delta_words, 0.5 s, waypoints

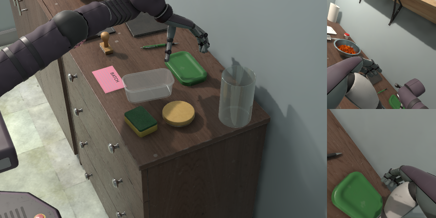R 56 1078 1455, 15 92 -35, 90 1 43, 114, tips 15 -23 138, 21 108 141, 4 107 140, -12 108 136, -28 110 119. L -323 820 1468, 91 38 -17, -15 -9 -98, 114, tips 15 24 137, 21 -109 141, 4 -109 141, -13 -110 136, -28 -111 118. Camera 1147, -1 67 74, 100 1 0

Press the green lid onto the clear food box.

R right 2 down 53 away 2 tipright 1 close 1t500500500m500500500r500500500l500500500 L right 0 tipaway 0
